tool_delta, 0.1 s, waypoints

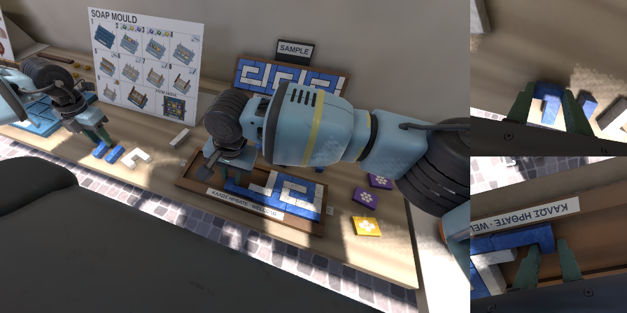R -9 430 255, 1 100 0, -94 1 35, 25. L -411 438 392, 0 100 0, 97 0 -26, 39. Base. Head 21 53. Camera 1327, 0 80 60, 100 0 0

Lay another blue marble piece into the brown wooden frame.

R496494484499500500500 L501503477500500500490 B500500500 E498499
